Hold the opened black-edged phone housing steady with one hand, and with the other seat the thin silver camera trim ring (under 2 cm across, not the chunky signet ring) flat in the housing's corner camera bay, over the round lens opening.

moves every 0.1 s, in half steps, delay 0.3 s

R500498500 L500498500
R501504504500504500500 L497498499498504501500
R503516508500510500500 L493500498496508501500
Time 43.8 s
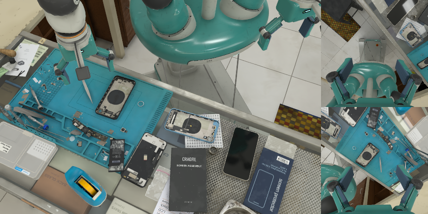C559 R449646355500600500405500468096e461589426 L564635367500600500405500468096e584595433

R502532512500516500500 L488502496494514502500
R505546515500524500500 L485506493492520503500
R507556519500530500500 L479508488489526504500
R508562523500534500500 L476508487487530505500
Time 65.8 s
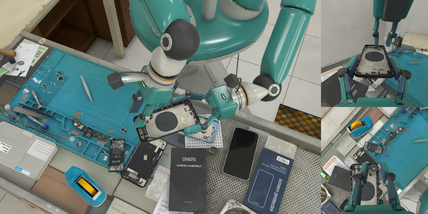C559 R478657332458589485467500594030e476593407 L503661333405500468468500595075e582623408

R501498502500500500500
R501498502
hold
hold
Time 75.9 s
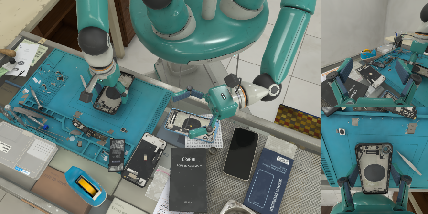C559 R454692369500600500407500538075e459590425 L503661333405500468468500595096e582623408

R498508501
hold
hold
R500500500500500500517
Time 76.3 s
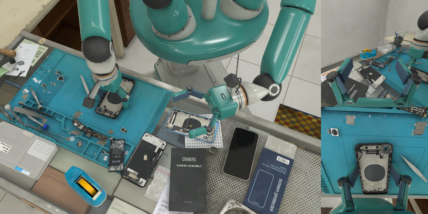C559 R454697369499600500407500538075e458591423 L503661333405500468468500595096e582623408

hold
hold
hold
R501496502
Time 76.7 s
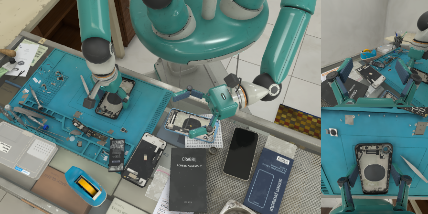C559 R454697369500600500407500538077e458591423 L503661333405500468468500595096e582623408

hold
R501490502
R500476500
R501458502
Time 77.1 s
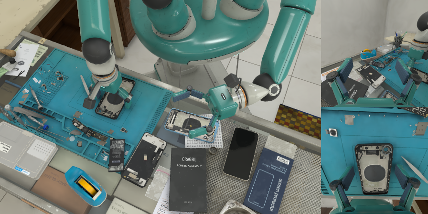C559 R454697369500600500407500538092e458591423 L503661333405500468468500595096e582623408

R501444508
R505440513
R507444519
R507454519
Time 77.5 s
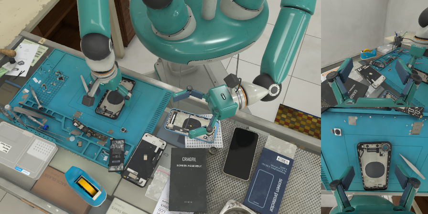C559 R454691369499600500407500538092e459589428 L503661333405500468468500595096e582623408

R505466515
R503480509
hold
hold
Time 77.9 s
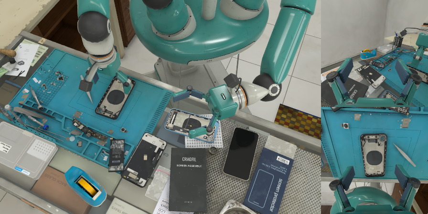C559 R455680372499600499407500538092e461586436 L503661333405500468468500595096e582623408

hold
hold
hold
hold
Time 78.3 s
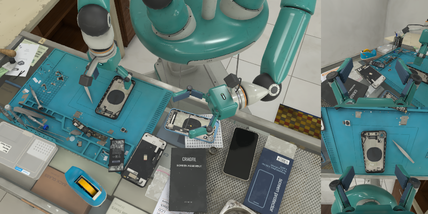C559 R456678373500600500407500538092e462586437 L503661333405500468468500595096e582623408

hold
hold
hold
hold
